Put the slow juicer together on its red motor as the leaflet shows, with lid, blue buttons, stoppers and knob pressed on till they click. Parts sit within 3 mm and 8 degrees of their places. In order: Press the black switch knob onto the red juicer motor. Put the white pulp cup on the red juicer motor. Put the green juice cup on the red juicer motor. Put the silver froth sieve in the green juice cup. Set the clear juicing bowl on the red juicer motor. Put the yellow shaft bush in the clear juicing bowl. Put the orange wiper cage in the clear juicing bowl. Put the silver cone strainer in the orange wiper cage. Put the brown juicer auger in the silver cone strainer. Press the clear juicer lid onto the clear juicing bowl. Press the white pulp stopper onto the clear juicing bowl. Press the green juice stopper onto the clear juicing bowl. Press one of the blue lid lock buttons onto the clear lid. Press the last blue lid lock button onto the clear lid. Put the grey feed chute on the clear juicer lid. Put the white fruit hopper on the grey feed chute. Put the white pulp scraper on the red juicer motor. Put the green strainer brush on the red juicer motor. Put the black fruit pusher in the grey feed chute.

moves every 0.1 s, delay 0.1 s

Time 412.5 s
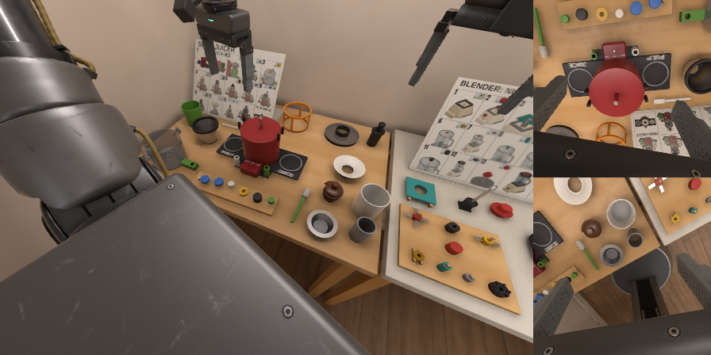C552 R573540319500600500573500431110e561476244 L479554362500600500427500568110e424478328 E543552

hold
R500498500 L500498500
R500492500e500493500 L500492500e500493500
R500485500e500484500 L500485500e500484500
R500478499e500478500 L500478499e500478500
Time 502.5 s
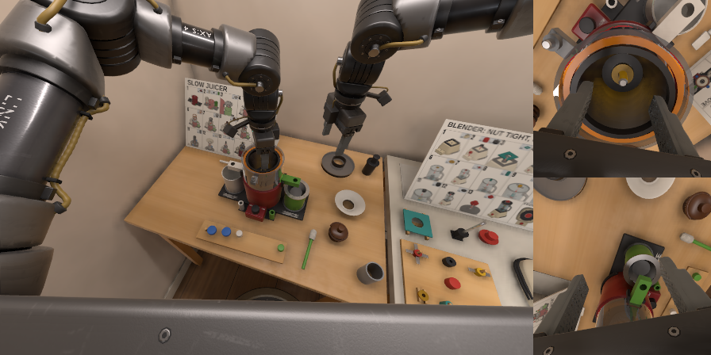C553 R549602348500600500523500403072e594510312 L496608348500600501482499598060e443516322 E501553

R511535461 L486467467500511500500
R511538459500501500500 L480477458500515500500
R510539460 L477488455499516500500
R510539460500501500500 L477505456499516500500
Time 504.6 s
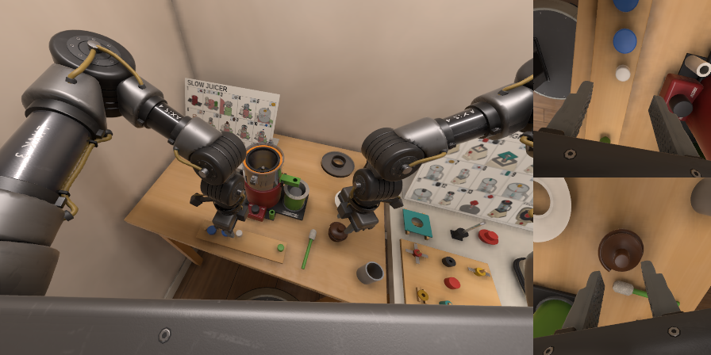C553 R560642307500600500520500402040e609538315 L476643307500600500532500595060e430540329 E501553

R501508500
R502517500
R502520500
R501517501e503520500
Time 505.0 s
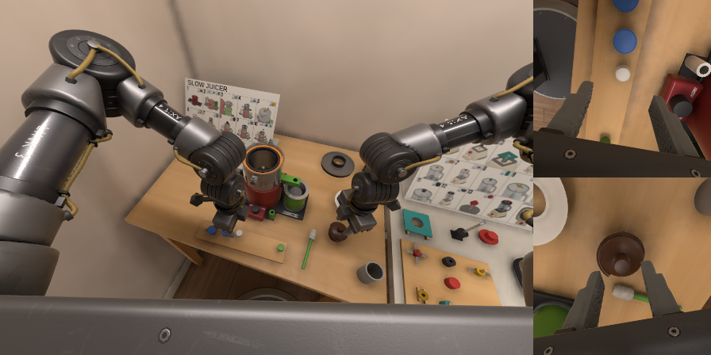C553 R560647307500600500520500402040e610543315 L476643307500600500532500595060e430540329 E501553

R500514500e506522498
R500512499500500500470
R500508500
R500504500
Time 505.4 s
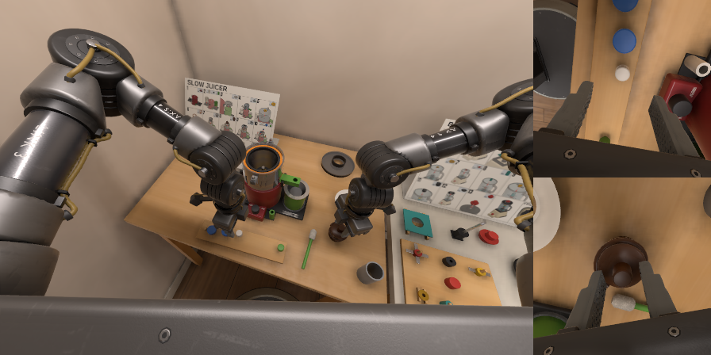C553 R560652307500600500520500402022e611550315 L476642307500600500532500595060e430540329 E501553

R500501500
hold
hold
R498483501
R496464503
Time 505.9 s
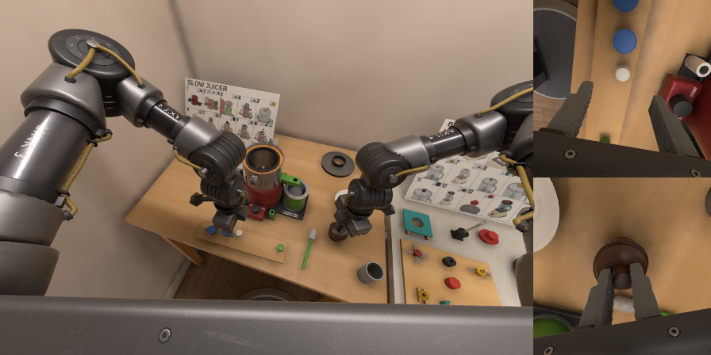C553 R560651307500600500520500402019e611548315 L476642307500600500532500595060e430540329 E501553

R488452508
R480451512
R472452517
R469455520e474461504
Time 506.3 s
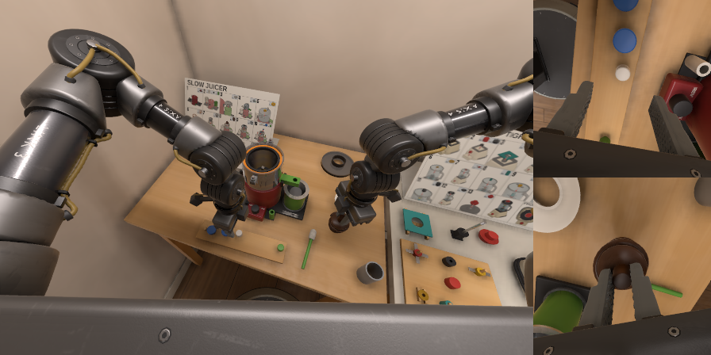C553 R554633311500600500520500402019e606532316 L476642307500600500532500595060e430540329 E501553

R468457521e473462502
R467457521e473464500
R467458521e474468499
R467458521e473471498
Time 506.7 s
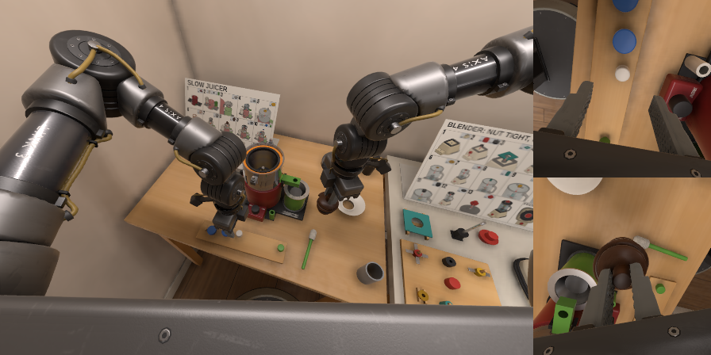C553 R541615320500600500520500402019e595518316 L476643307500600500532500595060e430540329 E501553

R467459522e471473497
R466461523e469475497
R464464524
R460467525
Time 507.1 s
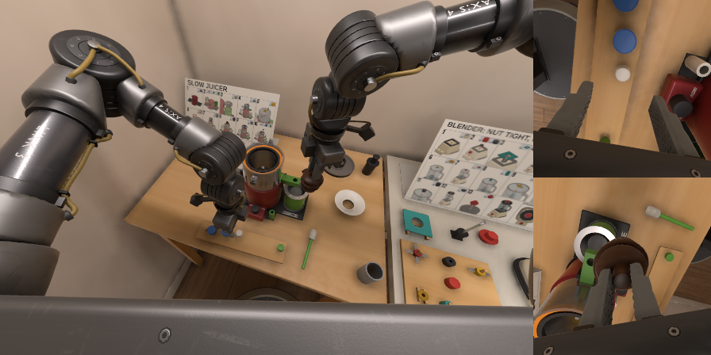C553 R528599329500600500520500402019e582508315 L476643307500600500532500595060e430540329 E501553

R458474527
R456482528
R455497530
R458513528
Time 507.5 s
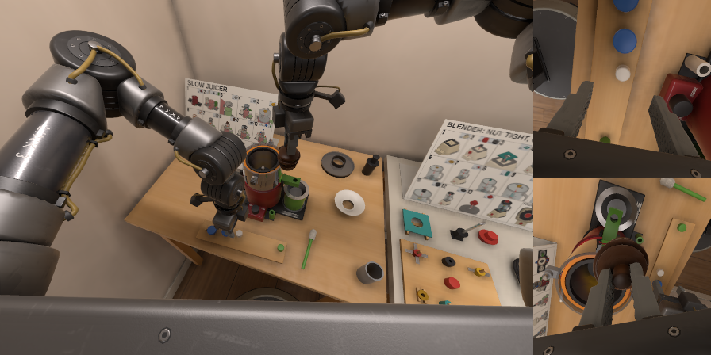C553 R510589340500600499520499402019e562505316 L476643307500600500532500595060e430540329 E501553

R467526523
R478532516 L500500500
R488530509
R495523504
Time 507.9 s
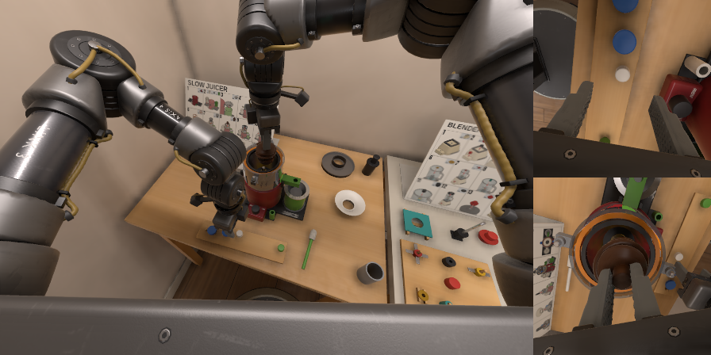C553 R498600348501600499520499402019e549514318 L476643307500600500532500595060e431540329 E501553

R499513501
hold
hold
hold
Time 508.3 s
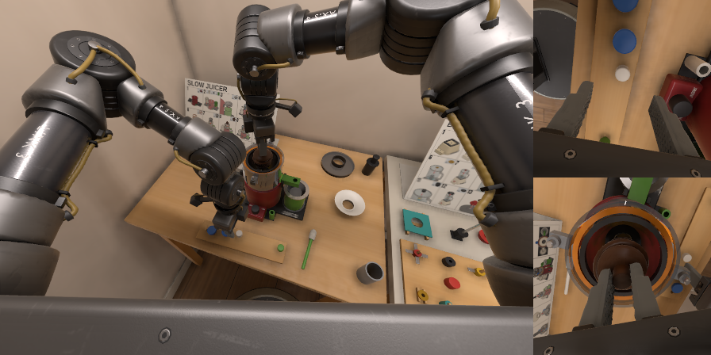C553 R497605349500600500520500402019e548517319 L476643307500600500532500595060e430540329 E501553

R501502499500500501500
R501505499500500503500
R501507499
R502509500
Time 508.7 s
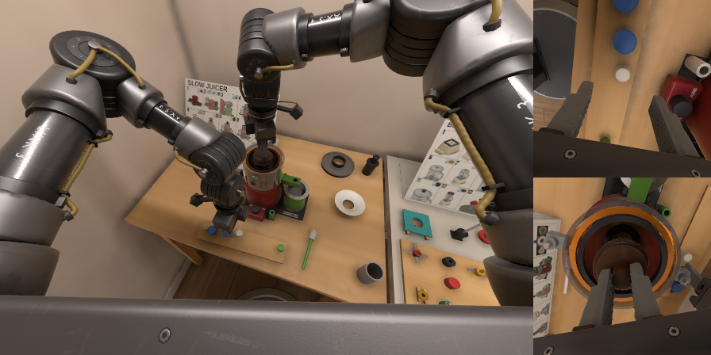C553 R497606349498600500520500402019e551518320 L476643307500600500532500595060e430540329 E501553

R500512500
R499515499
R499517499
R500516500
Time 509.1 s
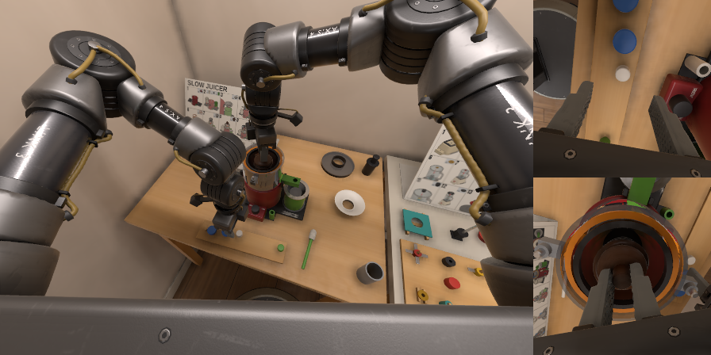C553 R497612349498600500520501402019e550522321 L476643307500600500532500595060e430540329 E501553

R500510500499500501500
R500503500
hold
hold
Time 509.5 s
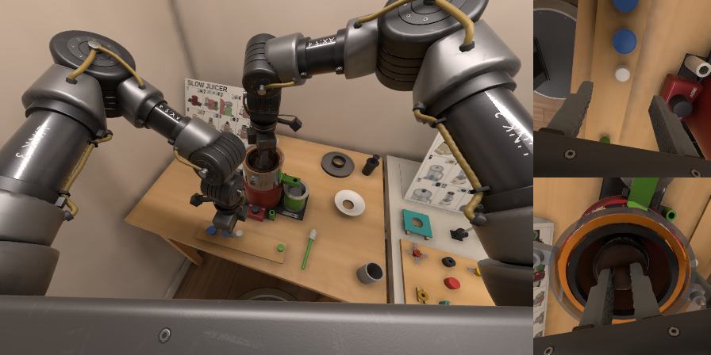C553 R497615349497600499520500402019e551524322 L476643307500600500532500595060e430540329 E501553

R500500499500500500514
hold
hold
hold
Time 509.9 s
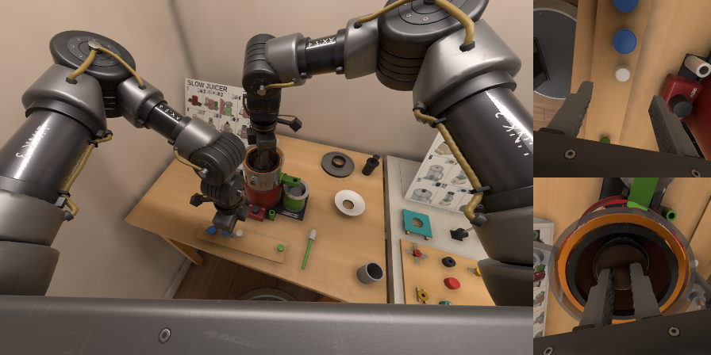C553 R497615349498600500520500402032e551524322 L476643307500600500532500595060e430540329 E501553

R500500500
hold
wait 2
R503483501
R509468504500502501500
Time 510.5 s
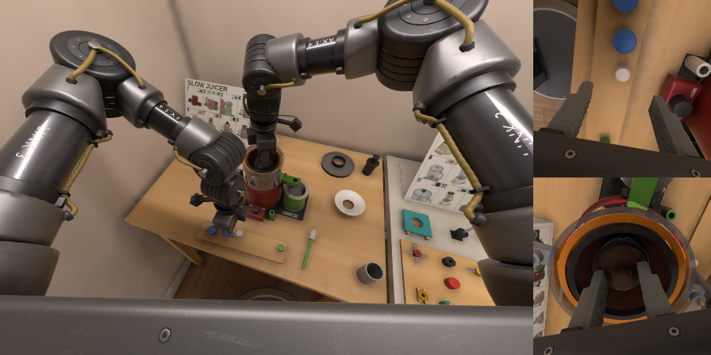C553 R498613349498600499520500402033e551523322 L476643307500600500532500595060e430540329 E501553

R524467511500504502500
R538479518499507503540
R547490523499508504540
R549497525499509504540
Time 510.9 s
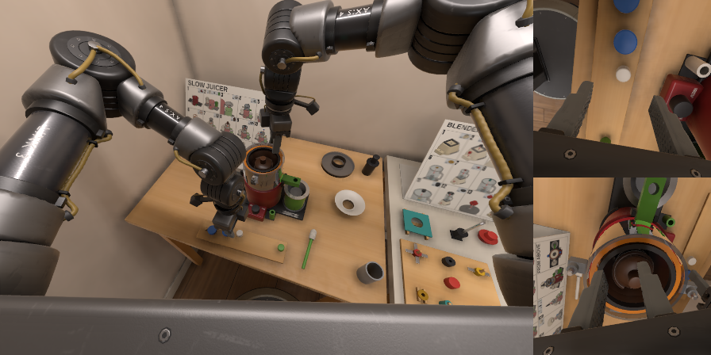C553 R511603356493600499511500401033e564517321 L476643307500600500532500595060e430540329 E501553

R549502524500509504540
R548505524500509504533
R547510522500509504500
R546516522500509504500
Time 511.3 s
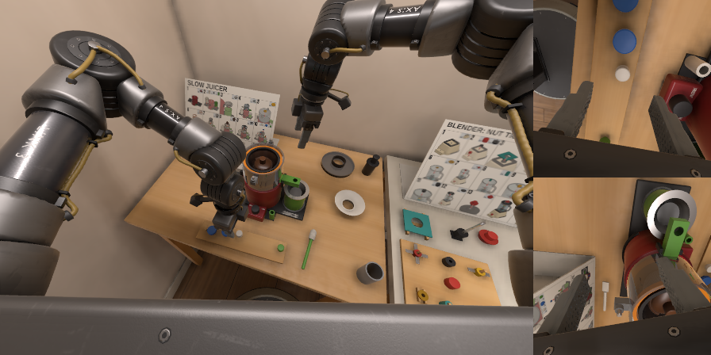C553 R531605365487599500499500400073e580520321 L476643307500600500532500595060e430540329 E501553

R545522522500508503500
R543527522501508503500
R539532520501507503500
R536535518501507503500
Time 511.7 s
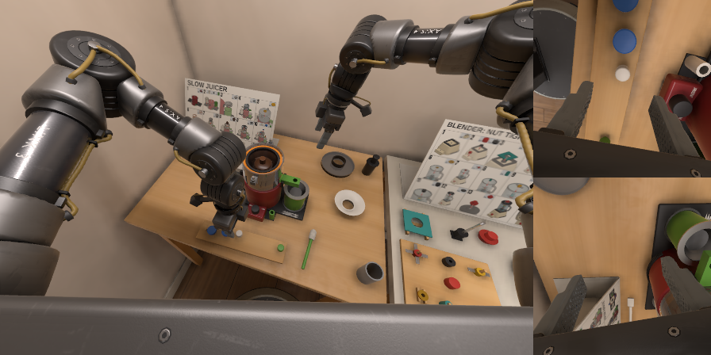C553 R548616374483598502488500401079e591529321 L476643307500600500532500595060e430540329 E501553

R534538517501506503500
R534540517501506502500
R533540517501506502500
R532539517501506503500
